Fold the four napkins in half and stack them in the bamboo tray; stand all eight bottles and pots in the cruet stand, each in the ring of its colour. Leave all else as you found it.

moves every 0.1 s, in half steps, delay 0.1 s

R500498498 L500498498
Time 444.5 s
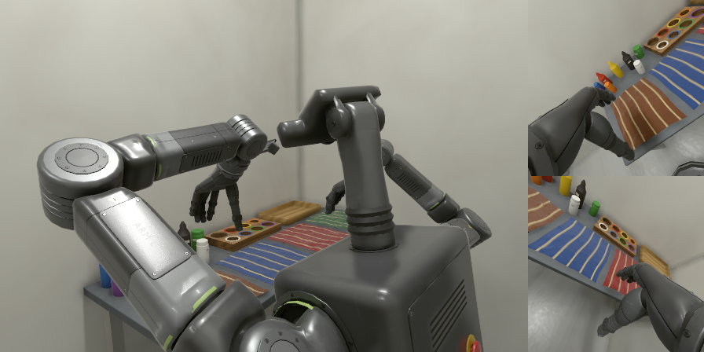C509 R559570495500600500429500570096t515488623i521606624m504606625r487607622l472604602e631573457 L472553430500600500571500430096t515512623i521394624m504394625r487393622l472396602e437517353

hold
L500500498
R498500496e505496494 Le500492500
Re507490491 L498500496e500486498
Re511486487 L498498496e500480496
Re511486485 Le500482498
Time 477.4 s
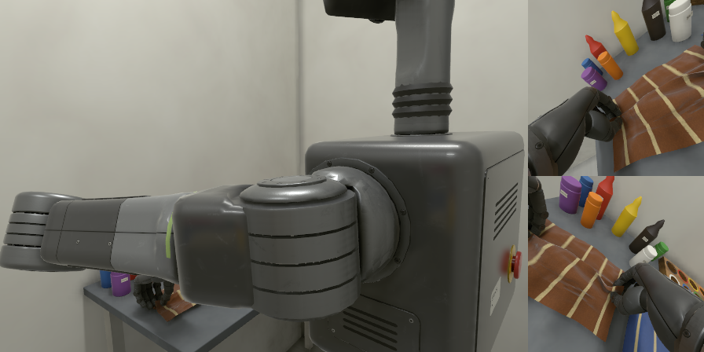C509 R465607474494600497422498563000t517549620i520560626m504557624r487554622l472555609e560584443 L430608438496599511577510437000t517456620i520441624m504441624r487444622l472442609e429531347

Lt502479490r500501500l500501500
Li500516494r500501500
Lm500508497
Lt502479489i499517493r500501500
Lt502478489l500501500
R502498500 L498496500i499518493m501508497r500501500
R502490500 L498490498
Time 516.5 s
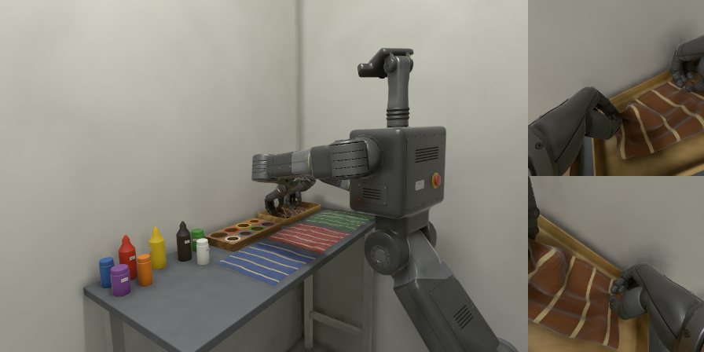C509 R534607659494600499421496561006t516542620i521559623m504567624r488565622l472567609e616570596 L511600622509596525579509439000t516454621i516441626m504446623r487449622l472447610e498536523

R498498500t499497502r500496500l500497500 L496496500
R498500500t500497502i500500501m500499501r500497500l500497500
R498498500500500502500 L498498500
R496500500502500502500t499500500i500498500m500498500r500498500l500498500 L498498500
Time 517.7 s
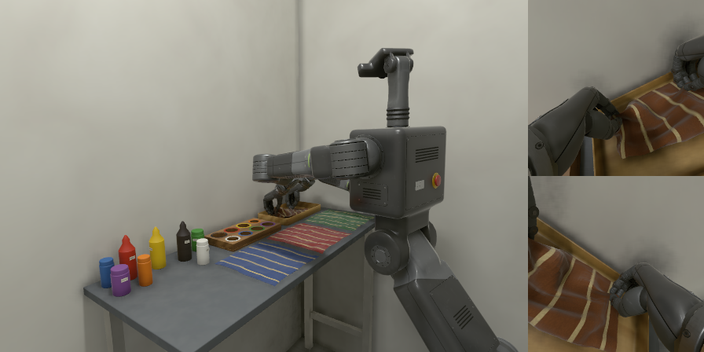C509 R532606661492600501421493561000t516545621i521556624m504557623r488556622l472558609e615569596 L509601623509596525579508439000t516454621i516441626m504446623r487449622l472447610e499536523

R496498502t503520490i499486495 L496496500
R496498500t503520489i499485494m500497499l500499500 L498496500
R496500502t503521489i499484494m500497499r500499500l500498500
R496500502t504522489m500496499r500498500
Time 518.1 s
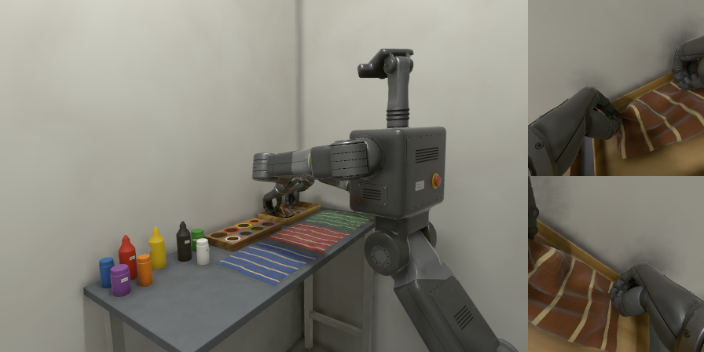C509 R532606661491600501421493561000t515546621i520556624m504555623r488555622l472557609e614569596 L509600624509596525579509439000t516454621i516441626m504446623r487449622l472447610e499535523

Ri500483494
Rt504523488i501483493r500498500l500498500
Ri501482493m500496498
R498500498t504524488m500495498r500499500
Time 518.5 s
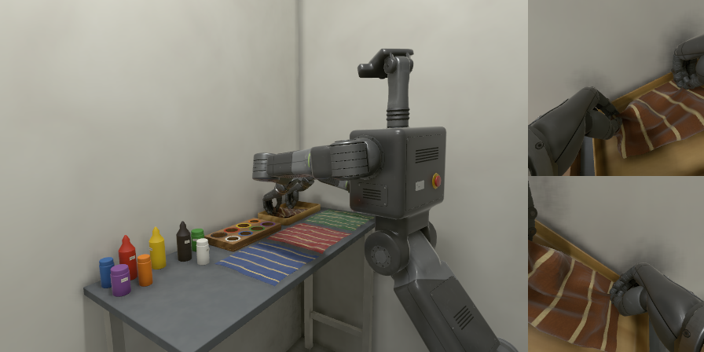C509 R531606661491600501421493561000t516547621i523555625m504554623r488552622l472554609e614569596 L509600624509596525579509439000t516454621i516441626m504446623r487449622l472447610e499535524

Rr500499500l500499500
Rr500499500l500499500
Rt503523488i494483493m501495498r500498500l500498500
hold
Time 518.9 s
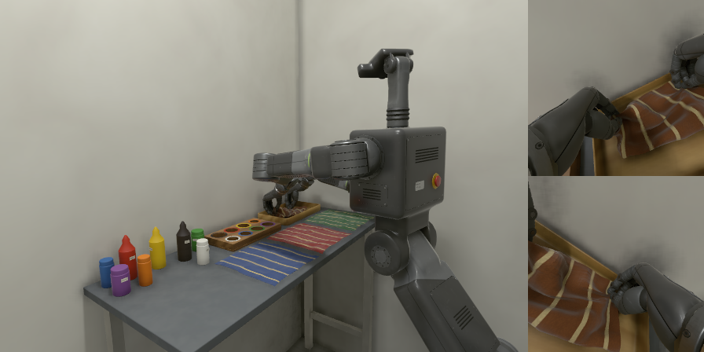C509 R531606661491600501421493561000t515548621i523555625m504553623r488551622l472553609e614569596 L509600624509596525579509439000t516454621i516441626m504446623r487449622l472447610e499535524

R502498496i497481492 L500496498
R502496496 L500494498
R504490496500500502500t505523487i502479491 L500490498500500502500
R504482496 L500486498
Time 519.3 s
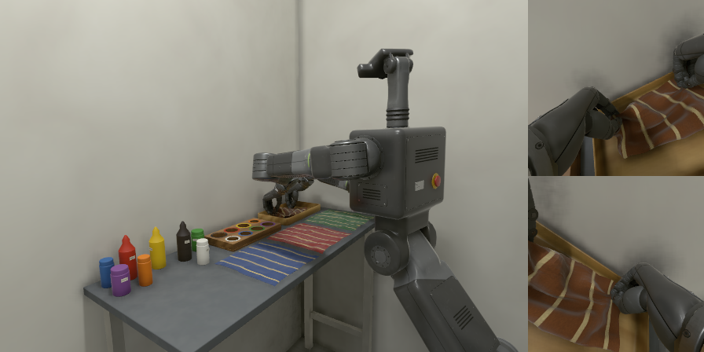C509 R531605661491600500421492561000t515548621i520556626m504554624r488550622l472552609e614569597 L509600624509596525579509439000t516454621i516441626m504446623r487449622l472447610e499535524

R506474495500500504500m501494498 L502482496498500504500
R505470494t504523487 L502482496498500504500
R505472494500500504500 L502484496498500504500
R504474496 L500484498
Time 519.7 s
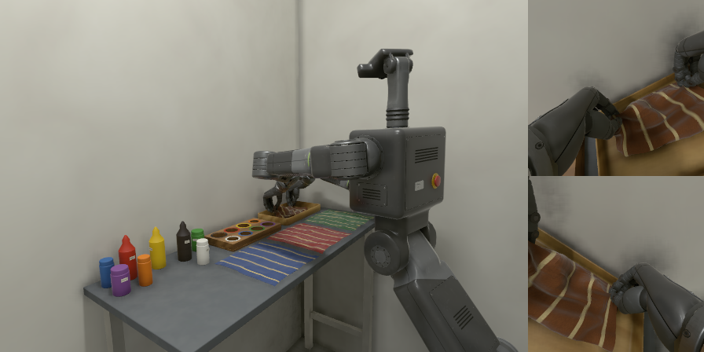C509 R532601661488599500421491561000t515548621i521556626m504554624r488550622l472552609e616569597 L509597624506597524579510439000t516454621i516441626m504446623r487449622l472447610e499533524

R505476494500500504500 L500484498498500502500
R503478494 L502484498
R503482494 L502488496500500502500
R502484496500500502500 L500490496500500502500
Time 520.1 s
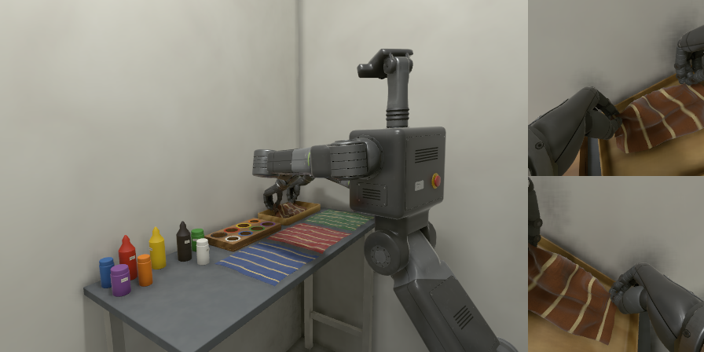C509 R533598660487599500421490561000t515548621i521556626m504554624r488550622l472552609e617569597 L509595624506597523579510439000t516454621i516441626m504446623r487449622l472447610e499532524

hold
R500494496
hold
hold
hold
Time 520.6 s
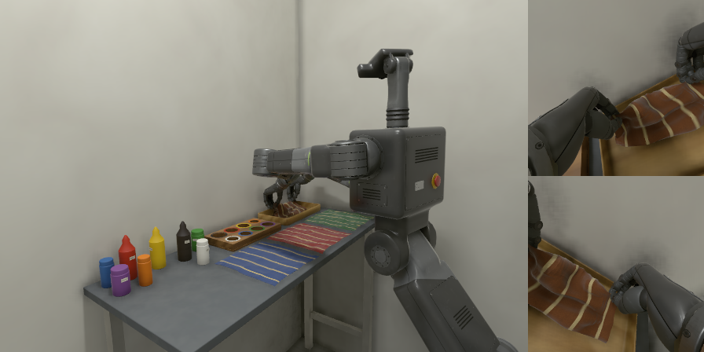C509 R533596660486599500422489561000t515548621i521556626m504554624r488550622l472552609e618569598 L509594624505597523578510439000t516454621i516441626m504446623r487449622l472447610e499531524

R502490498 L500490496500500502500
R504480496500500502500 L500482496500500504500
R506466497502500504500 L498472498499500506500
R508460497502500504500 L498468498499498506500
R510456499502500504500 L496462496497498506500
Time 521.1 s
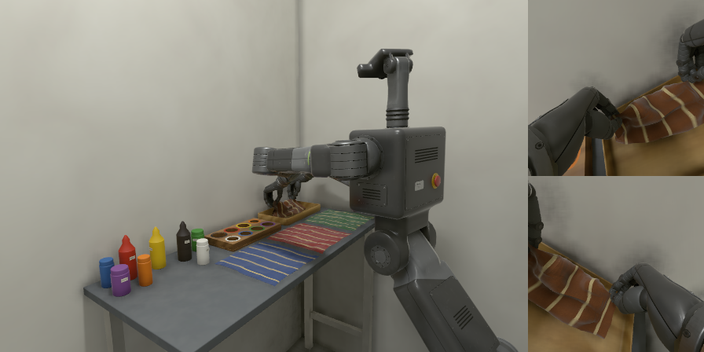C509 R534592660484599500422487561000t515548621i521556626m504554624r488550622l472552609e619569598 L509590624502597522578513439000t516454621i516441626m504446623r487449622l472447610e499529525

R508454499502500504500 L498460496497500506500e504472504
R506456499501498506500 L496462498497500508500
R506456499 L496460498499500508500
R506456499500500504500 L496462498499498506500
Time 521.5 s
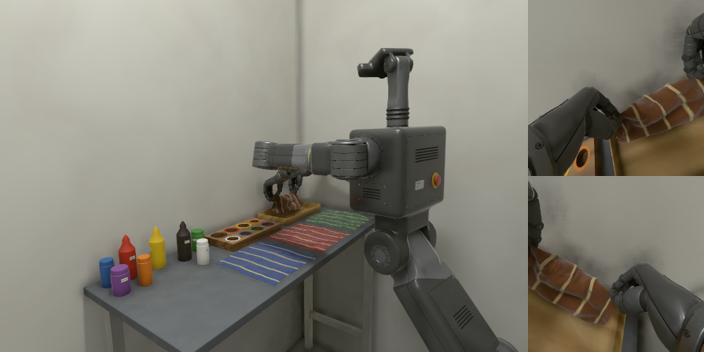C509 R535584660481598501422485560000t515548621i521556626m504554624r488550622l472552609e620567600 L508583624497598521578515439000t516454621i516441626m504446623r487449622l472447610e500524525

R506454499502500504500 L498458498499498506500
R504454498502500504500 L498458498499500506500
R504454500502500504500 L498458498500500504500
R500454500502500502500 L498458500502500504500
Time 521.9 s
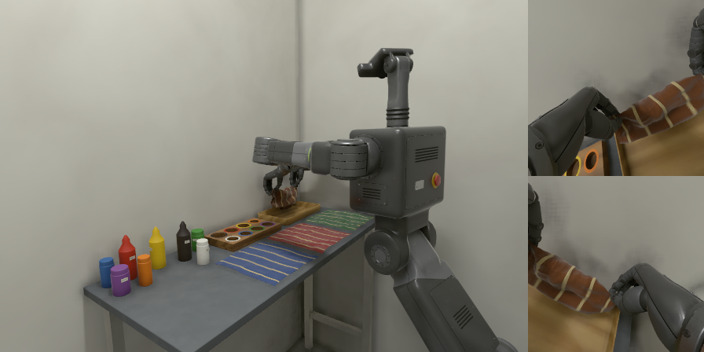C509 R536575661478598501422482560000t515548621i521556626m504553624r488550622l472552609e621565601 L508576624493598520578518440000t516454621i516441626m504446623r487449622l472447610e500520525

R500454500504500502500 L496458500e504474502
R500454500 L498458498502500504500
R502454500504500502500 L498456498
R500454500 L498456498
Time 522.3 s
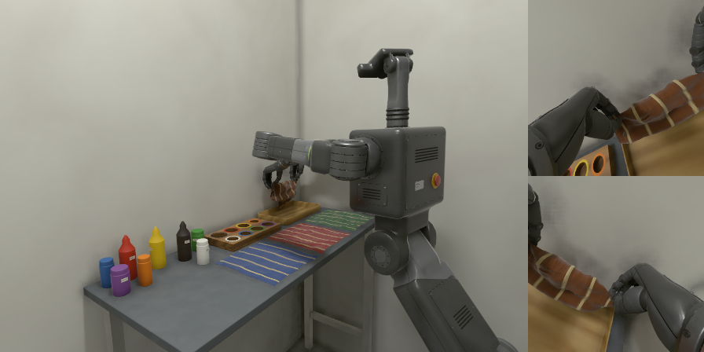C509 R536567662477597503422480560000t515548621i521556626m504553624r488550622l472552609e620562603 L507568624491597521577520440000t516454621i516441626m504446623r487449622l472447610e500515525

R500456500504500502500 L496454500502500502500
R498456502 L496456500502500504500
R498454502 L496454500
R498454502502502502500 L498454500
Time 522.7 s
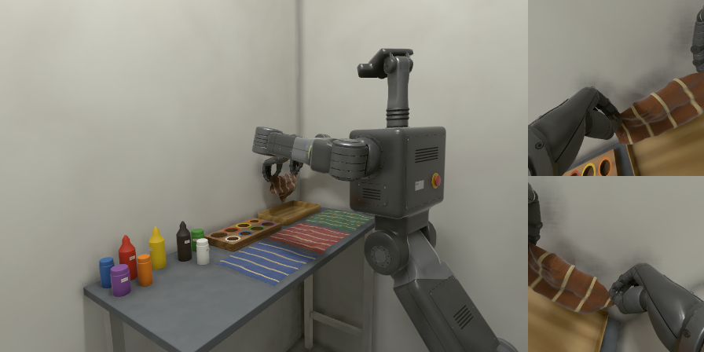C509 R536559662476597505423478560000t515548621i521556626m504553624r488550622l472552609e619558605 L507560625489597522577522440000t516454621i516441626m504446623r487449622l472447610e501512525

R498454502504502502500 L498454500502498502500
R498460502 L498458498502498504500
R496464500504500500500 L498462498e508476501
R496472500 L498470498e506478499
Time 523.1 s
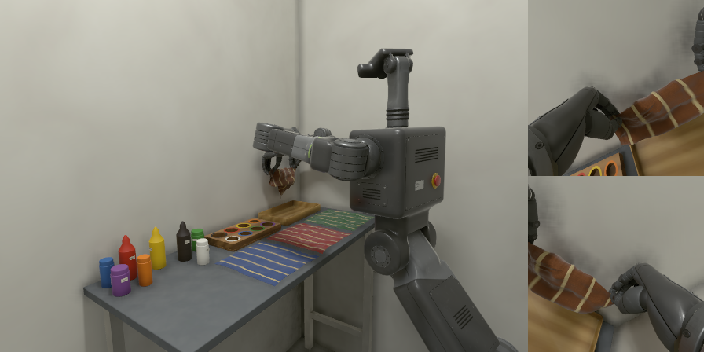C509 R536551663475597507423476560000t515548621i521556626m504553624r488550622l472552609e617554606 L506551625487597522577524441000t516454621i516441626m504446623r487449622l472447610e502508525

R498478500 L498478498500500502500e506486501
L500488498e504500502
L500492498
R498496496
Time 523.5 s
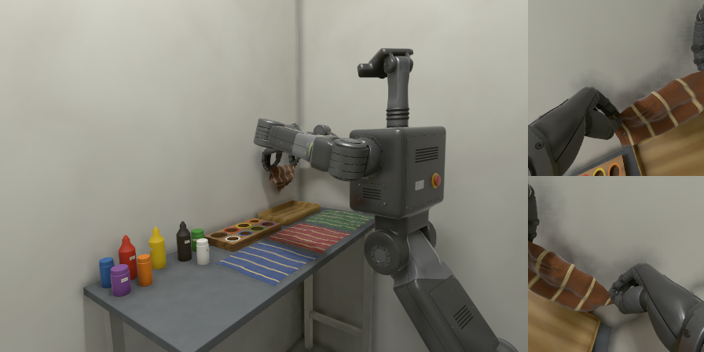C509 R536549664475597507423476560000t515548621i521556626m504553624r488550622l472552609e617552606 L506549625487597522577524441000t516454621i516441626m504446623r487449622l472447610e502506525

hold
hold
hold
hold
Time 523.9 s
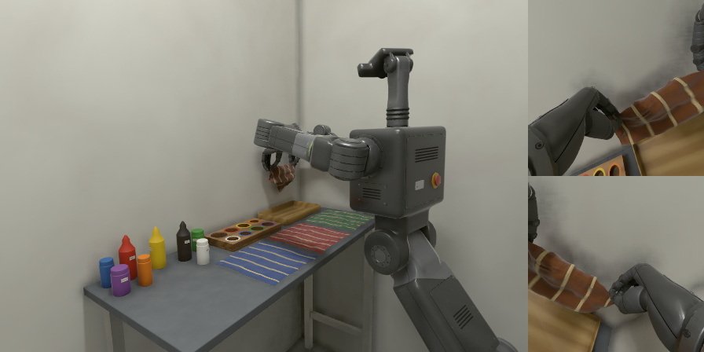C509 R535549664475597507423476560000t515548621i521556626m504553624r488550622l472552609e617552606 L506549625486597522577524441000t516454621i516441626m504446623r487449622l472447610e502506525

hold
hold
B499500500
B493499501
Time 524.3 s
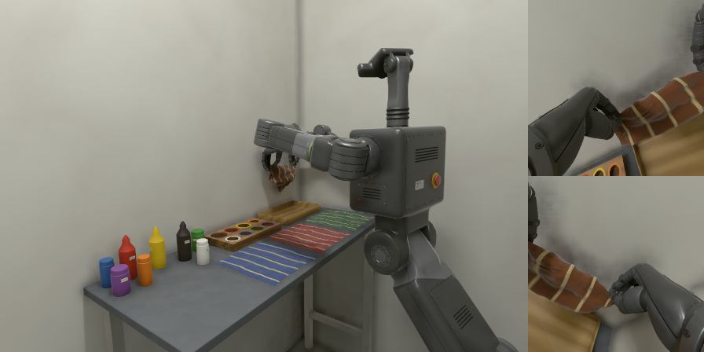C509 R535549664475597507423476560000t515548621i521556626m504553624r488550622l472552609e617552606 L506549625487597522577524441000t516454621i516441626m504446623r487449622l472447610e502506525

B483496503
B471494506
R509490491502500502500 B460492508
B450490510
